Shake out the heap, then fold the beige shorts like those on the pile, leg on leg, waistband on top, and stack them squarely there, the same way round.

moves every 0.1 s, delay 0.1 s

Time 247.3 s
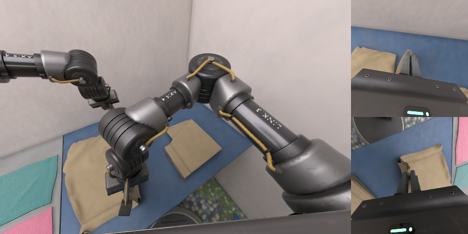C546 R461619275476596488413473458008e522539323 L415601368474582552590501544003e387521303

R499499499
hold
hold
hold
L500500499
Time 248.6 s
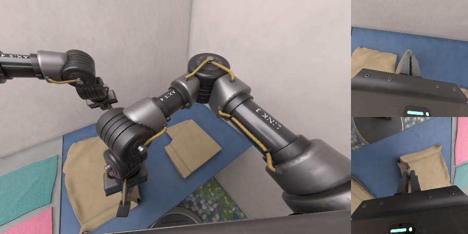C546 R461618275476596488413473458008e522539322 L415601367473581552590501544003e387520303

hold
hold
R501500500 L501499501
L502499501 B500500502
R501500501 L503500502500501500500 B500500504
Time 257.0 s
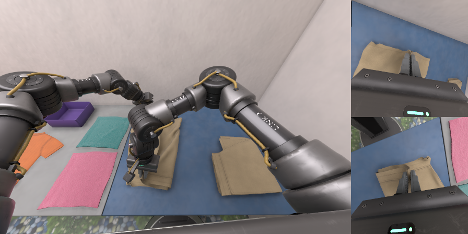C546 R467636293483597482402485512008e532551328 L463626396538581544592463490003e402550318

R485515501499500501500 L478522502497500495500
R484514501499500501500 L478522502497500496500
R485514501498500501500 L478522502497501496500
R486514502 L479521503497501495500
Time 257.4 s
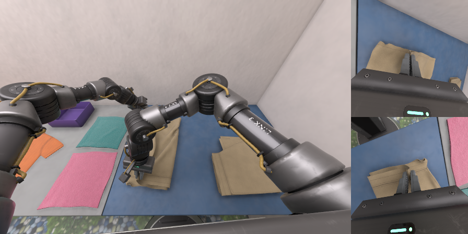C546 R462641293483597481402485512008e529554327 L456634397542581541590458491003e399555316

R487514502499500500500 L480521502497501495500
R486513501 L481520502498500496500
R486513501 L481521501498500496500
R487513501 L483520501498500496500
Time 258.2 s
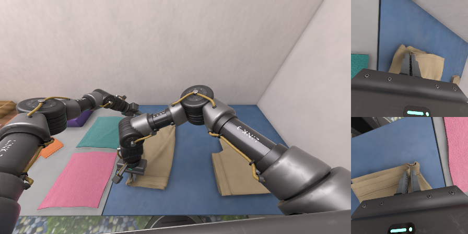C546 R452650294483596479402485512008e520562322 L442649399551578535585448493003e398568315

R497502500 L496503500
R499501500
hold
hold
L500500500
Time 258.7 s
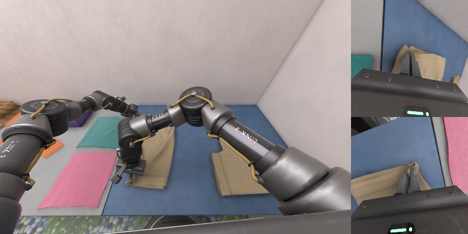C546 R451651294483596479402485512008e519563322 L441650399552578535585447493003e399569315

R500500500500500500518 L500500500500500500521
hold
hold
hold
hold
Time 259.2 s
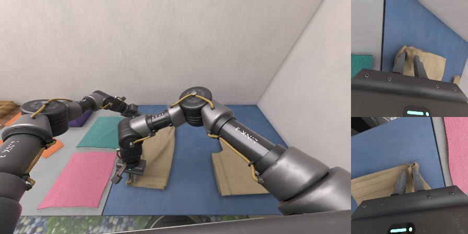C546 R452651294483596479402485512026e519563322 L441650399552578535585447493024e399569315

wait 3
L500500500
R499500500 L499500500
R499501500500500501500 L498501500
R498502500500500502500 L497501500
R497502500500500503500 L496502500
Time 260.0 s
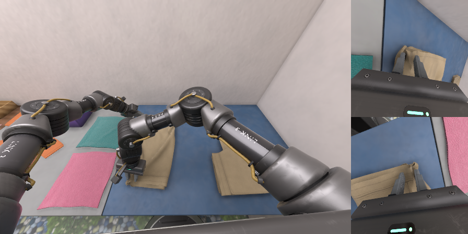C546 R451651294482596479402484512026e520563322 L441650399552578535585447493024e399570315

R495502500500501504500 L495501500
R495502501500501504500 L494501500
R494501501500501504500 L493500501
R493500501500500504500 L493500501
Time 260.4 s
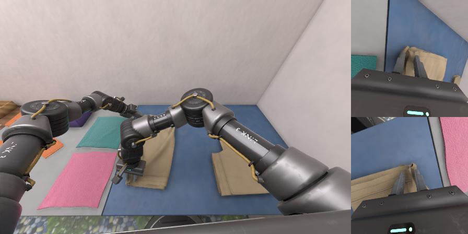C546 R450652294478595479403480513026e521564323 L439651399552578534585447493024e399570315

R491500500500500505500 L493499501
R490500500501500505500 L493498501
R488500500501501505500 L492497501
R488500501501501505500 L492496501
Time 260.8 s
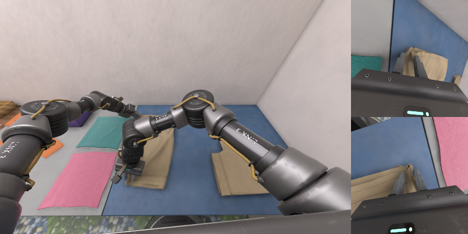C546 R447652294472594480404475513026e522566323 L436651399552578534585447493024e398570315

R488500501500501505500 L493496500
R490499501500500505500 L494495500
R493499501500500505500 L496495500
R496499500501500504500 L497494500
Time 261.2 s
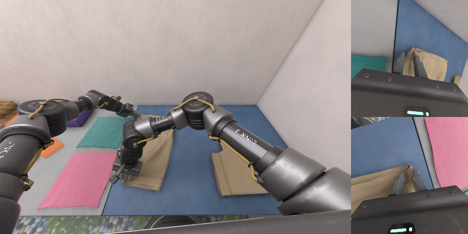C546 R442652295466592480406469514026e522568323 L434649399552578535585447493024e397569314

R498499500 L498494499499500502500
R500496501502501501500 L498492497499499504500
R500493502 L498490496499499505500
R501490503502501500500 L498487495498499505500
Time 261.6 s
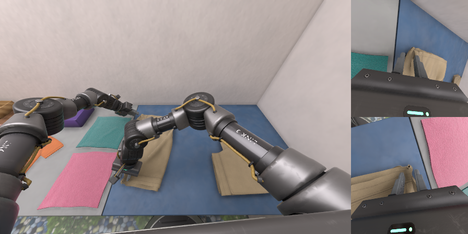C546 R441651295463591482407465514026e523567323 L432647399549580534586450494024e395565314

R502488503502500499500 L498484495498500505500
R503485504502500499500 L498483493498500504500
R503483504 L497482492499500504500
R503480505502500500500 L497480492499499504500e491477497
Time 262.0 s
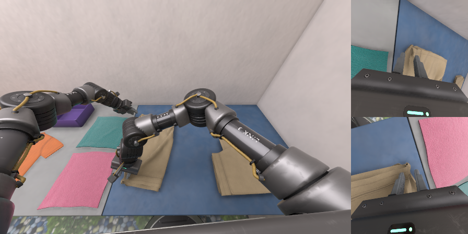C546 R442647296464592484407465513026e523564324 L432642397544583533589455495024e394560314

R504479505502500499500e501479502 L497478492499499505500
R505476505 L497475491499500505500
R506475505502500499500 L498474490499500505500
R506477505 L498477490498500504500
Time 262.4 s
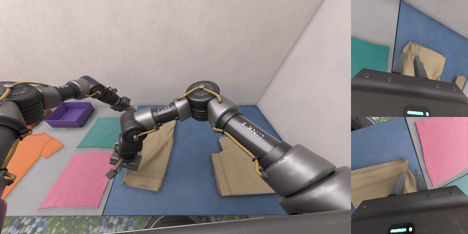C546 R443640298464592486407466512026e524558325 L430634394539586532592460497024e391552312

R505478505502501500500 L498478491498499503500
R505483504 L497482493499500503500
R504487503 L498486495
R503492501 L499492497499500502500
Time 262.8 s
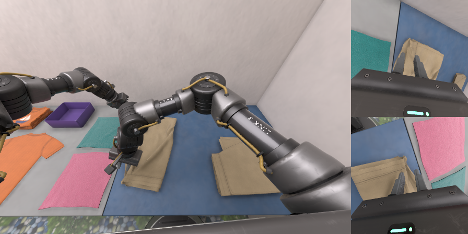C546 R445632300464593489407466513026e527552326 L429626390534589531593464498024e389545311

R501496501
R500500501500500499500
R500500501
hold
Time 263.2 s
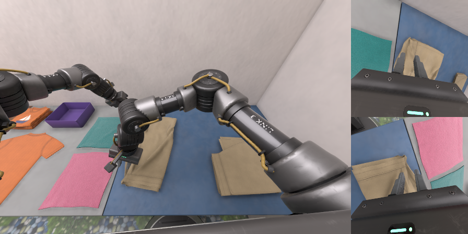C546 R446630301465593489407466513026e527551326 L429624390533589530594466498024e389543310

R501500500500500500534 L500500499500500500536
R503500502500502500500 L501499498500498500500
R507499504500504499500 L500499497499496500500
R512498508499508498500 L499499494498493500500
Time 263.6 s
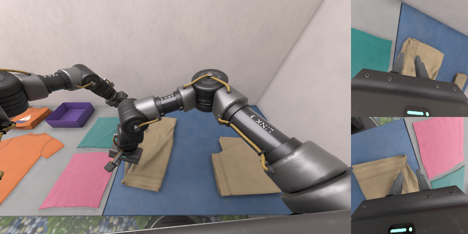C546 R446630301465593489407466513041e527551326 L429624389533589530594466499036e389543310

R517497512499511497500 L498499492496490500500
R522496516498515497500 L499498489495486500500
R525496518498518496500 L498498487494483501500
R528496520497519495500 L498498485494482501500
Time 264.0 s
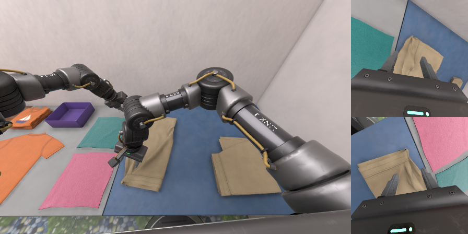C546 R452629305467594493408470526060e532550328 L429624387529591530593466512060e387542309

R528496520497519495500 L498498485494483501500
R528496519498519495500 L498498486494483501500
R528496519498519495500 L497498486493482501500
R528495520498519495500 L498498486493482501500
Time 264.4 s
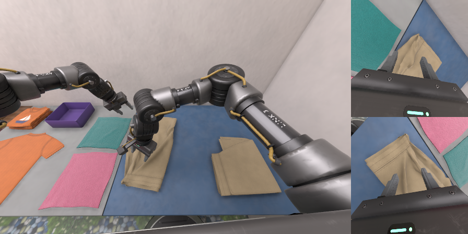C546 R462628313471596497417476550060e539548331 L428623381521593529588469536060e386541308

R528495520497519495500 L498498485493483500500
R528496519497520495500 L498499485494483501500
R528496519498519495500e516486502 L498499485494482501500
R528496519498519495500e517477501 L498498485494482501500
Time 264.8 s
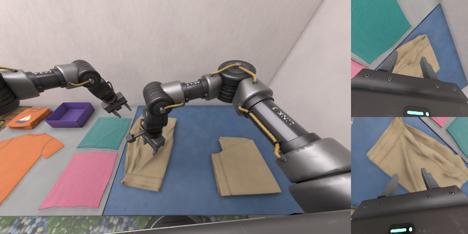C546 R473626321477597501431483571060e547546333 L427622376514596525577474558060e385540308

R529495519498519495500 L498498485493483501500
R528495518497519495500e517487501 L498498484493483501500
R528496519497519495500e514483499 L499498484493483501500
R528496520498519495500e515483499 L498498485494482500500e503494501
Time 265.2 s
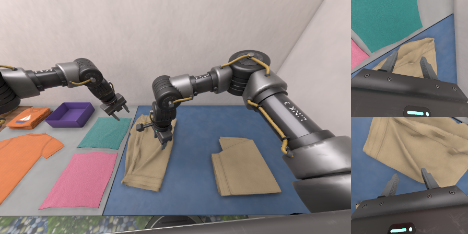C546 R484624328484599503450490586060e553540333 L426622370507598519561480577060e387539309

R528495519498519495500e515488500 L498498485494482500500e505491501
R528495518498519495500e515491500 L498498485494482501500e506488501
R529495519498519495500e513486498 L499498484493483501500e507487501
R529496519498520495500e512486498 L498497485493483501500e506487500
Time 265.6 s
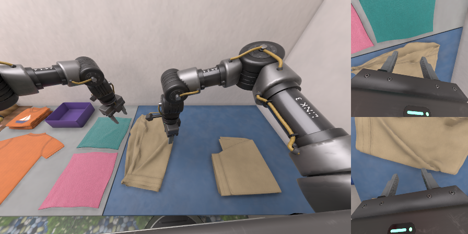C546 R495622335491600503473495596060e559535333 L425621364503599512541487590060e388536309

R528496518498519496500e513490498 L498498484493483501500e504491500
R524496515498517496500 L499498486494484501500e504494501
R521496513498514496500e508493498 L499499488495487501500e503495501
R516497510498511497500e504491498 L500499492497491500500e502493499
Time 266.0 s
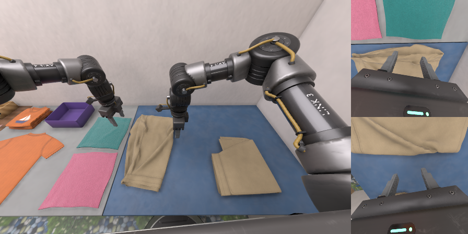C546 R505621342497600501498498600060e564530332 L425620358500600504520496598060e390532309

R510498507499507498500e502491498 L499499494498494500500e502493499
R505499504e500493498 L500499497499496500500
R501499501500501500500e500497499
hold
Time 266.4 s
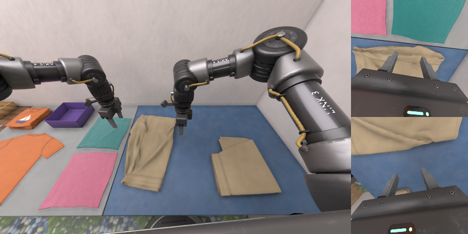C546 R510620345500600500509500600060e565528332 L424620356500600501510499600060e390530309

L500500500
hold
L500500500500502500480
L502500500500503500500
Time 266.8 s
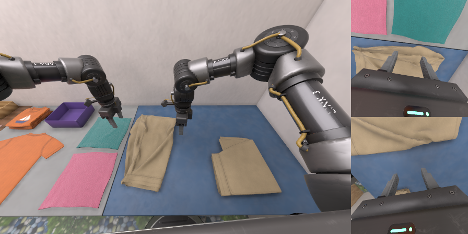C546 R510620345500600500509500600060e565527331 L425620356500600501509499600060e390530309

L505500501500506500500
L508500502499510500500
L510501503499514500500
L512502504500517500500
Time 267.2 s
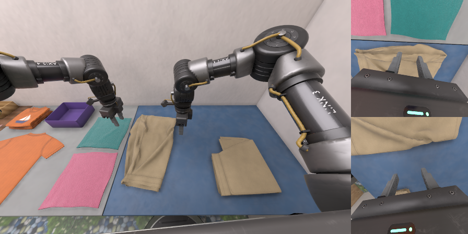C546 R510620345500600500509500600060e565527331 L427620356500600500519500598040e392530310

L513504504500518500500
R500500500 L514505504500519500500
L514506504500520500500
L514507505500520500500
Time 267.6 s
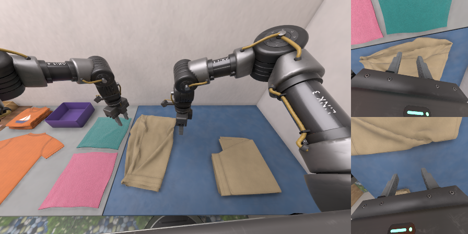C546 R510620345500600500509500600060e565527332 L431622358500600500542500591040e396530312

L513507505500519500500
L512508505500519500500e514500506
L512509504500520500500e514500506
L512510505500520500500
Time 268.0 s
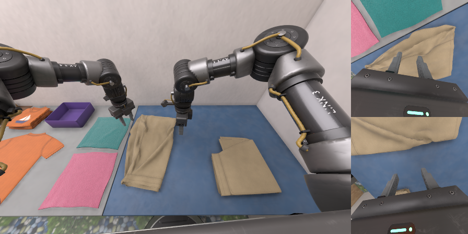C546 R510620345500600500509500600060e565527331 L436625360500600500564500576040e401531315

L512511504500519500500
L512512505500519500500
L511513504500519500500
L511514505500520500500
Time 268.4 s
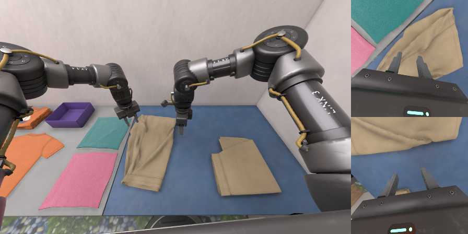C546 R510620345500600500509500600060e565527332 L441629362499600500582501557040e407532317

L511514504500520500500
L511514505500519500500e512512506
L511516504500519500500e511515506
L510517505500519500500
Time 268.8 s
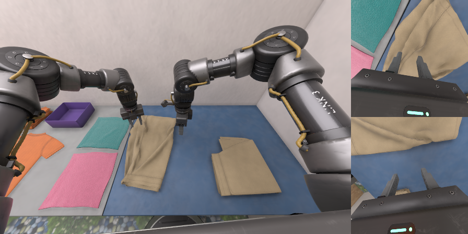C546 R510620345500600500509500600060e565527332 L445635363499600499594501534040e412535320

L511520505500520500500
L510524505500519500500e513521506
L510527504500518500500e509524505
L506528503500514499500
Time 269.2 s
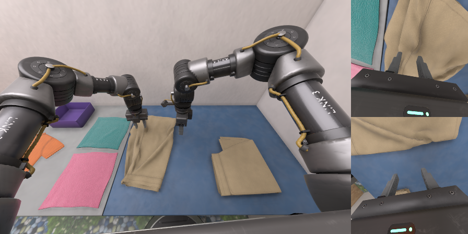C546 R510620345500600500509500600060e565527332 L449643365499600499600501509040e417542322

L503526502501509500500
L500521501501504500500
L500514500
L500507499
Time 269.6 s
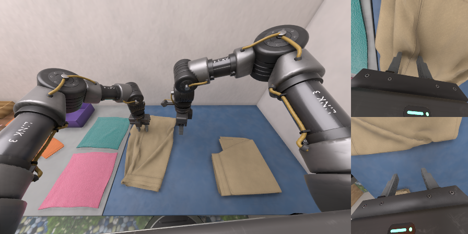C546 R510620345500600500509500600060e565527331 L450652366499600500600501497040e420549323

hold
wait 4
L500500500
L500501500
hold
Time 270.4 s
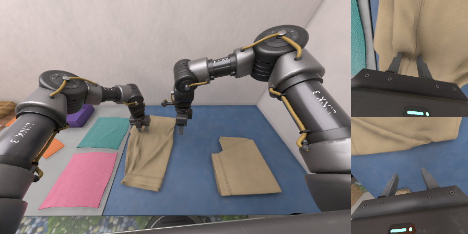C546 R510620345500600500509500600060e565527331 L450653366499600500600501498040e420551323

L500501500
L500501500
hold
L500501500
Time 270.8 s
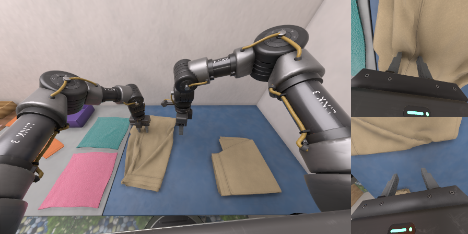C546 R510620345500600500509500600060e565527331 L450654366499600500600501498040e420551323

L500501500
hold
hold
hold
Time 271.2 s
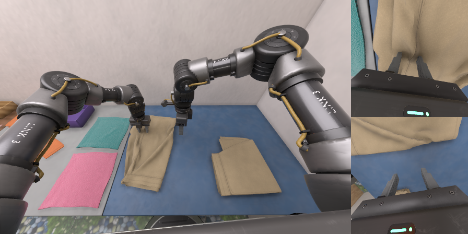C546 R510620345500600500509500600060e565527331 L450654366499600500600501498040e420551323

L500501500500500500490
L500502500500500500490
L500502500500500500490
L500501500500500500490
L500500499500500500490
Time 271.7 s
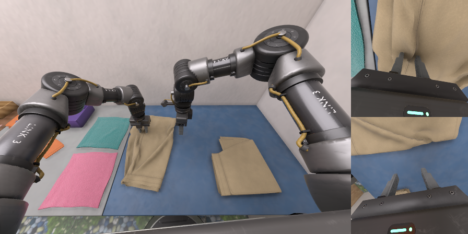C546 R510620345500600500509500600060e565527331 L450655366499600500600501498029e420552323

L500500499500500500490
L500500500500500500490
L500500500500500500490
L500500500500500500495
